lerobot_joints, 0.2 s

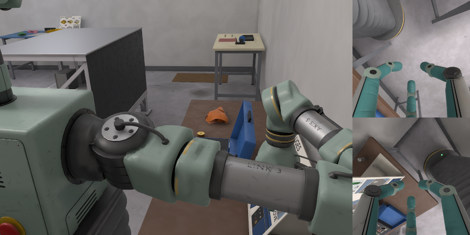R joints 110 103 -102 132 -130 122 57, 248 -471 272, 0 0 -100, -34 94 0, 34, tips 0 -25 146, 22 12 147, -22 12 147. L joints 79 56 -97 130 -135 98 143, 365 245 161, 0 0 -100, -14 99 0, 42, tips 0 29 147, 25 -14 147, -25 -14 146. Torso joints 468. Base. Camera -352 -403 735, 89 23 -40, 23 -97 -4
{"right_j1.pos": 109.8, "right_j2.pos": 103.2, "right_j3.pos": -102.1, "right_j4.pos": 131.9, "right_j5.pos": -130.3, "right_j6.pos": 121.6, "right_j7.pos": 57.4, "right_grip.pos": 24, "right_thumb_x.pos": 0.0, "right_thumb_y.pos": -24.7, "right_thumb_z.pos": 146.3, "right_index_x.pos": 21.9, "right_index_y.pos": 12.4, "right_index_z.pos": 146.8, "right_middle_x.pos": -21.8, "right_middle_y.pos": 12.4, "right_middle_z.pos": 146.8, "left_j1.pos": 78.9, "left_j2.pos": 56.1, "left_j3.pos": -96.7, "left_j4.pos": 129.7, "left_j5.pos": -135.1, "left_j6.pos": 98.1, "left_j7.pos": 143.0, "left_grip.pos": 30, "left_thumb_x.pos": 0.0, "left_thumb_y.pos": 29.1, "left_thumb_z.pos": 146.6, "left_index_x.pos": 25.1, "left_index_y.pos": -14.5, "left_index_z.pos": 146.7, "left_middle_x.pos": -25.4, "left_middle_y.pos": -14.4, "left_middle_z.pos": 146.1, "t1.pos": 467.5, "forward.pos": 0.0, "left.pos": 0.0, "turn_left.pos": 0.0}

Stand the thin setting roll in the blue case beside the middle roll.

{"right_j1.pos": 110.8, "right_j2.pos": 107.4, "right_j3.pos": -107.5, "right_j4.pos": 128.6, "right_j5.pos": -132.7, "right_j6.pos": 117.7, "right_j7.pos": 63.7, "right_grip.pos": 24, "right_thumb_x.pos": 0.0, "right_thumb_y.pos": -24.9, "right_thumb_z.pos": 146.4, "right_index_x.pos": 21.3, "right_index_y.pos": 12.7, "right_index_z.pos": 146.1, "right_middle_x.pos": -21.3, "right_middle_y.pos": 12.7, "right_middle_z.pos": 146.1, "left_j1.pos": 78.6, "left_j2.pos": 56.0, "left_j3.pos": -96.8, "left_j4.pos": 129.5, "left_j5.pos": -135.3, "left_j6.pos": 97.9, "left_j7.pos": 143.1, "left_grip.pos": 30, "left_thumb_x.pos": 0.0, "left_thumb_y.pos": 29.2, "left_thumb_z.pos": 146.5, "left_index_x.pos": 25.2, "left_index_y.pos": -14.5, "left_index_z.pos": 146.6, "left_middle_x.pos": -24.7, "left_middle_y.pos": -14.0, "left_middle_z.pos": 146.2, "t1.pos": 469.4, "forward.pos": 0.1, "left.pos": 0.2, "turn_left.pos": 0.0}
